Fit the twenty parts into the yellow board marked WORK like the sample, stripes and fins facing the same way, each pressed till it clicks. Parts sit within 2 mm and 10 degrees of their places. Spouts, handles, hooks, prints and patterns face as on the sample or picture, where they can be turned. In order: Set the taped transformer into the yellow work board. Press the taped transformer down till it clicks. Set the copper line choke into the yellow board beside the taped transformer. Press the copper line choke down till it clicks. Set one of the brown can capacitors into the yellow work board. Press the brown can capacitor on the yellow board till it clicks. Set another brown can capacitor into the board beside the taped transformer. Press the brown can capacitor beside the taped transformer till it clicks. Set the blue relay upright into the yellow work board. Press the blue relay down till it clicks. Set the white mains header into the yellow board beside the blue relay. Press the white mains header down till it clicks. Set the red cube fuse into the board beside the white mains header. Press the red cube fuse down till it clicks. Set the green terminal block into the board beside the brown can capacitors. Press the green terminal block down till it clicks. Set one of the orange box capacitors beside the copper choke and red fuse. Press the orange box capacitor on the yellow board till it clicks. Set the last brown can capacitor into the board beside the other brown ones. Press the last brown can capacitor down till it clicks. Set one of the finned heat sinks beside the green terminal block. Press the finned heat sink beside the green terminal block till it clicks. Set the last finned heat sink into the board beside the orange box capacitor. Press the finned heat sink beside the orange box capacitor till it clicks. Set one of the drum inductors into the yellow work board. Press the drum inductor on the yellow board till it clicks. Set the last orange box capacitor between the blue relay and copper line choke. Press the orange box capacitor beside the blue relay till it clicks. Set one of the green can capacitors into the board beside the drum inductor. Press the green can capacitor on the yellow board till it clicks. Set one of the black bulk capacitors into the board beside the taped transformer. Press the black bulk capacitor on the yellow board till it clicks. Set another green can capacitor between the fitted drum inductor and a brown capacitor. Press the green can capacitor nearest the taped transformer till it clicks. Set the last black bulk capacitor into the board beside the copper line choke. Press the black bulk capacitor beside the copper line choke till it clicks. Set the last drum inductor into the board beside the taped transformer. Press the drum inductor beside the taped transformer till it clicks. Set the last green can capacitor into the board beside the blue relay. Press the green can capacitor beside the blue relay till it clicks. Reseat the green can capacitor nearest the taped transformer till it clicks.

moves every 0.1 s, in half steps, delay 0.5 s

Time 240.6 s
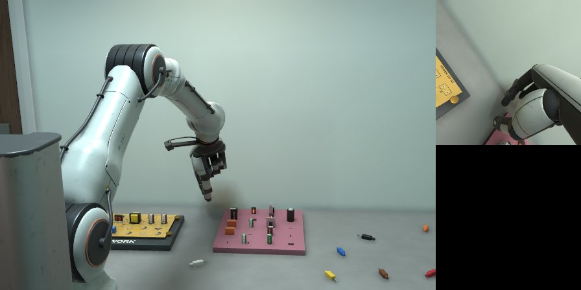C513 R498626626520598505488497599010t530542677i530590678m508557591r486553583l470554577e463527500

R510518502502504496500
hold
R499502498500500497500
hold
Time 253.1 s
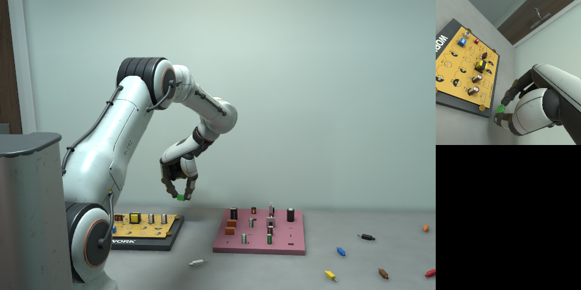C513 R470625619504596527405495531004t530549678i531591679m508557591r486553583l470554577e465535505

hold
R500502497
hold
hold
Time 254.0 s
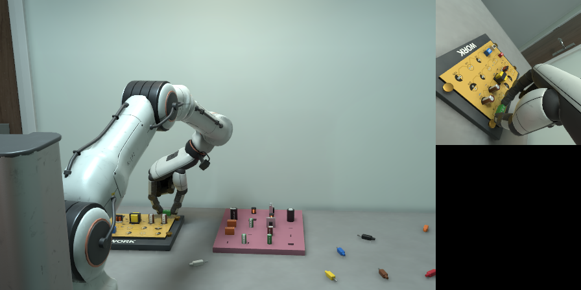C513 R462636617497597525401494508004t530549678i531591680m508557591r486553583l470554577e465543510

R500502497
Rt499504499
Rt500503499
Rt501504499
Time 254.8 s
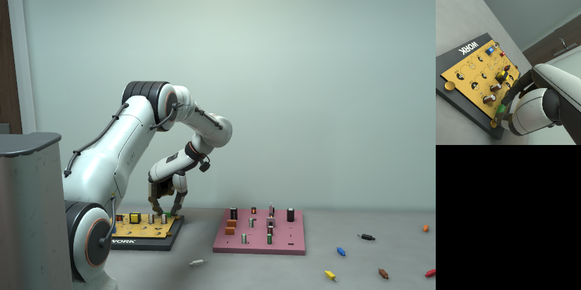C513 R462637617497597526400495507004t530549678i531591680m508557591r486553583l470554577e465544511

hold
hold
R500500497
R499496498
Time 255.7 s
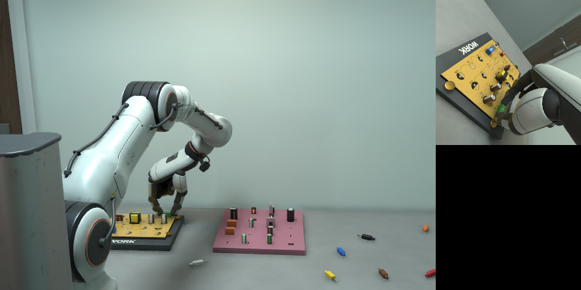C513 R462637618497597526400495507003t531550678i531591680m508557591r486553583l470554577e465544511

R500504500t500505499
hold
hold
R499500498t502504499
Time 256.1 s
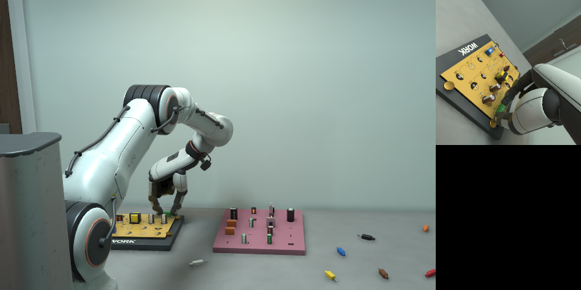C513 R462637618496597524400494506003t531550678i531591680m508557591r486553583l470554577e466546512

R499496498501498502500
R499496498501494504500
R502496499501492504500t501505499
R502500499t499505499
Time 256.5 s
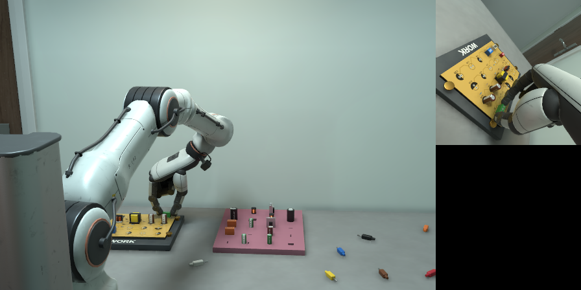C513 R462637618496597524400494507003t531550678i531591680m508557591r486553583l470554577e466547512

R499502498
Rt498506499
R499502498
hold
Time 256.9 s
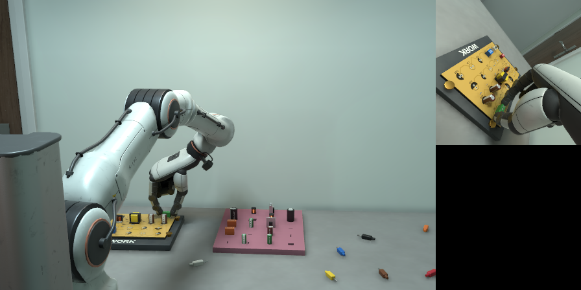C513 R462636618493597524400492503004t533550678i531591680m508557591r486553583l470554577e467549513

Rt501505499
hold
Rt502505499
hold
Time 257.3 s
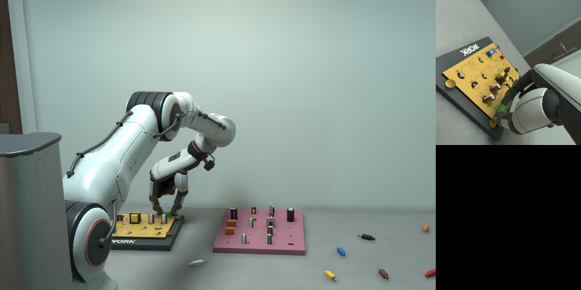C513 R462637618493597524400492502003t531550678i531591680m508557591r486553583l470554577e467549513

R499498498
R499494498
hold
hold
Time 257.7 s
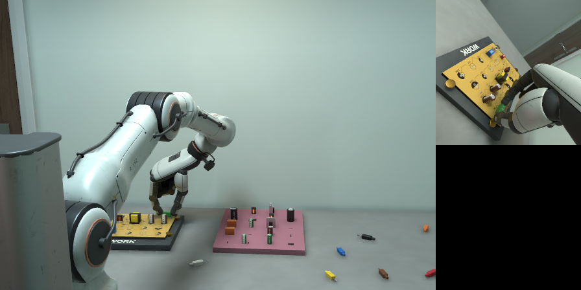C513 R462637618493597524400492502003t532550678i531592680m508557591r486553583l470554577e467549513

Rt500505499
Rt499505499
hold
R497494497500498494500
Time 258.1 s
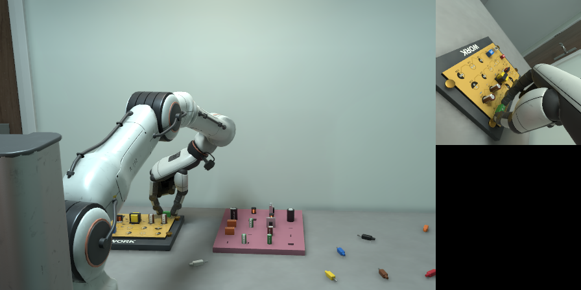C513 R462636618493597524400492502003t533550678i531592680m508557591r486553583l470554577e467549513

R496492498501496486500
R493492498502496480500
R492498496500496479500
hold
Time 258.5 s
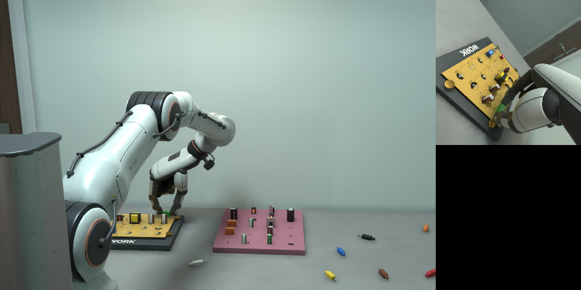C513 R462636618493597524400492502003t532550679i531592680m508557591r486553583l470554577e467549513

R499500498499500496500
hold
R500498497
hold
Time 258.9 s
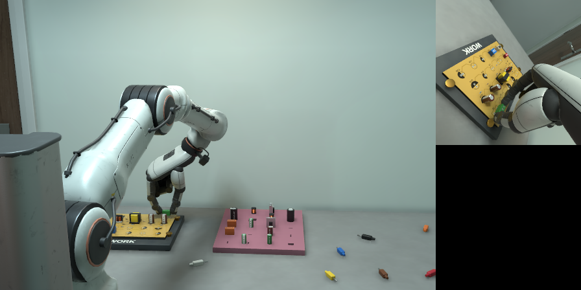C513 R461635618504597525400505499003t532550679i531592680m508557591r486553583l470554577e463544512

hold
R502498499501500502500
R503498497501502504500
R502500496
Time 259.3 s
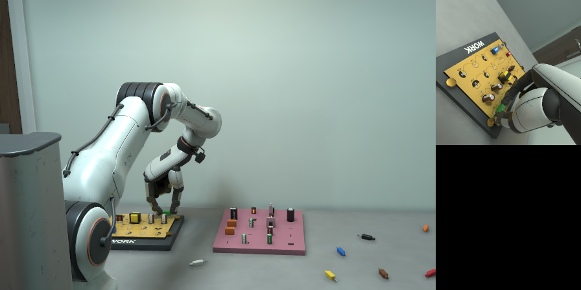C513 R461636618506597524400507499003t532550679i531592680m508557591r486553583l470554577e462544512

R500502497
R499502498
R499502498
hold
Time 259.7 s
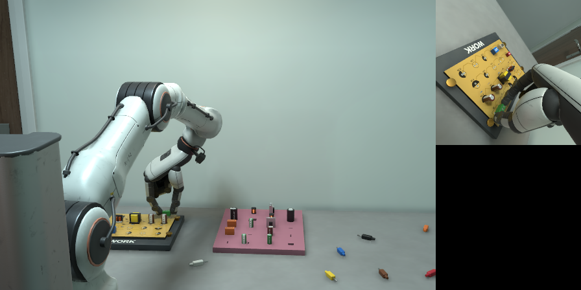C513 R462635618505597524400505500003t532550679i531592680m508557591r486553583l470554577e462544512

hold
hold
R503500497502500506500
R506500498503500510500
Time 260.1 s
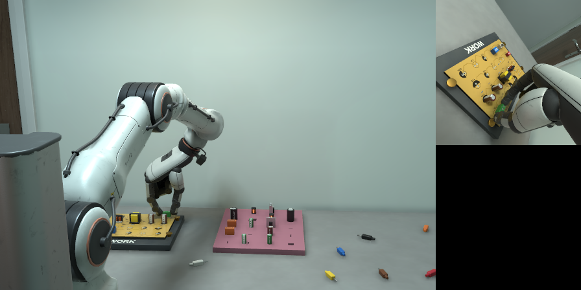C513 R462636618505597524400505500003t532550679i531592680m508557591r486553583l470554577e463544512

R506500498501500507500
R502498499500500503500
hold
hold
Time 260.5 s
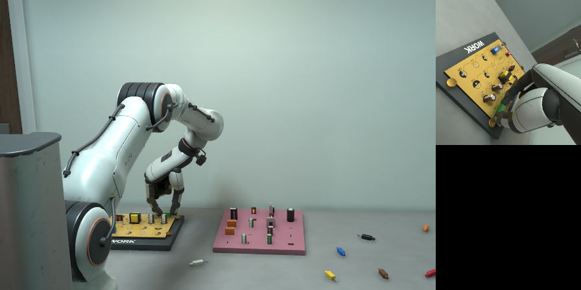C513 R462636618503597525400503500003t532550679i531592680m508557591r486553583l470554577e463544512

Rt502497500i499502500
Rt504498499i499503500
Rt506498499
Rt503498499i499501500
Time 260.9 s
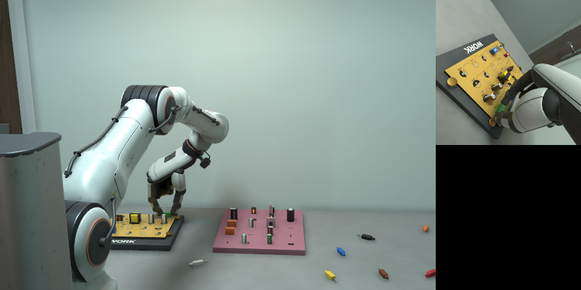C513 R462637618500597525400500500003t532550679i531592680m508557591r486553583l470554577e464546512

Rt497497499i500498499
Rt494497499
Rt494496500i501497499
Rt497496500i500497499
Ri500496499
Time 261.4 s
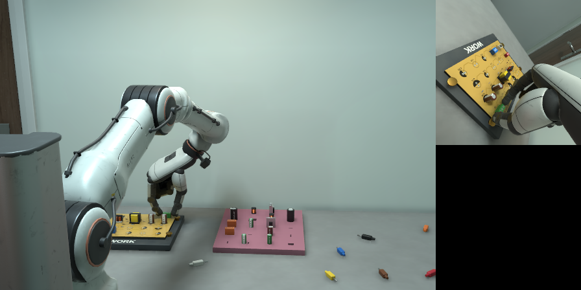C513 R462637618500597525400500500007t536548678i530594680m508557591r486553583l470554577e464546512

Ri500495499
Ri500495499
hold
hold
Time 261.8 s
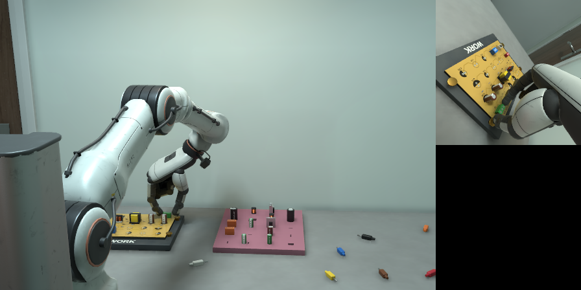C513 R462637618500597525400500500010t531544677i530592679m508557591r486553583l470554577e464546512

R499498498i500497499
R496498498i500498499
hold
Ri499500500
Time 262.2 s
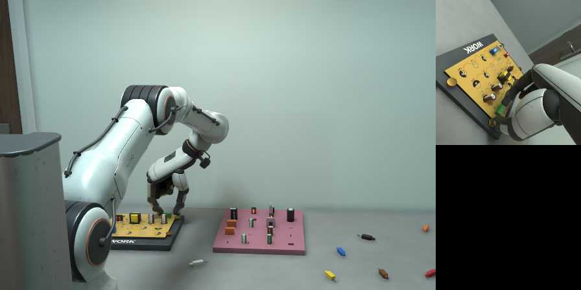C513 R462637618500597525400500500010t530542677i530589678m508557591r486553583l470554577e464546512

Ri499502500
Ri499503501
Ri500502501
Ri501500500
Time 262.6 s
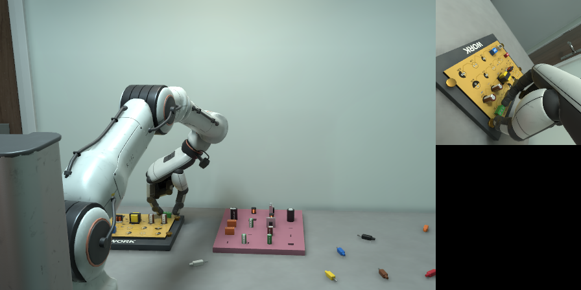C513 R461637618500597525400500500010t530542677i530588678m508557591r486553583l470554577e464546512

R500496497
R500492497
R500486497t499500500
R499480498
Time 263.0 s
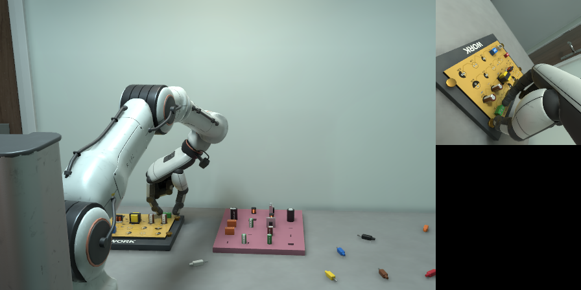C513 R461637618500597525400500500011t530542677i529591679m508557591r486553583l470554577e464545512

R496478501496504501500
R488480505487512503500
R484490508481520503500
R482496510478522502500
R484498508478522505500
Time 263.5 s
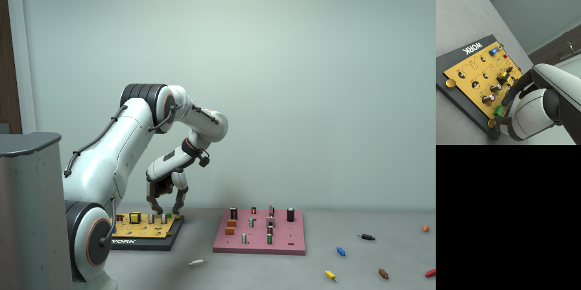C513 R462635618500597525400500500011t530542677i530590678m508557591r486553583l470554577e464544511

R485500507480522507500
R488502505484518506500
R494506502
R497508500498502501500
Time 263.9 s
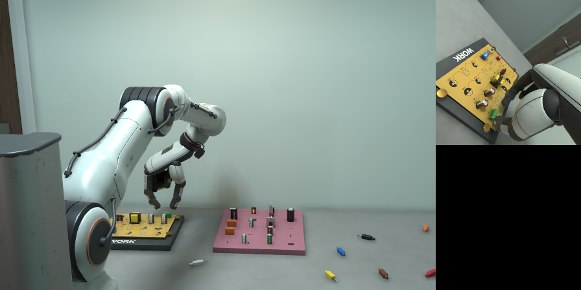C513 R459632619500599515401499511011t530542677i530590678m508557591r486553583l470554577e463550514

R499508498
R500508497
R503512497
R503514497
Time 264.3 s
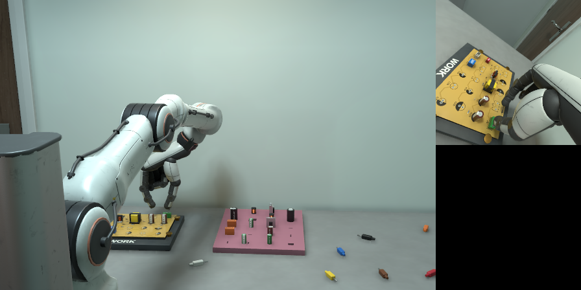C513 R456632620497600501403497525011t529542677i530590678m508557591r486553583l470554577e463558517

R502522496
R502528496t499498501
R502534496t499496502
R500538497t500493503
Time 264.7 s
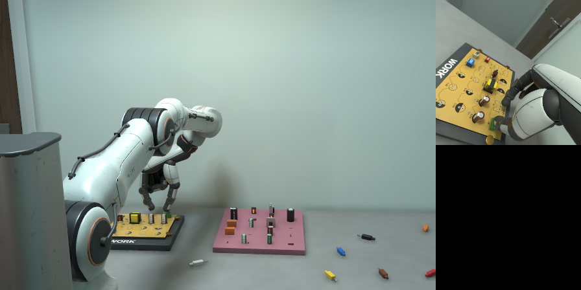C513 R456635620497600500403497526010t530542677i530590678m508557591r486553583l470554577e463558517

R500540497t501489503
R499540496t500485503
Rt500482503
Rt500480503
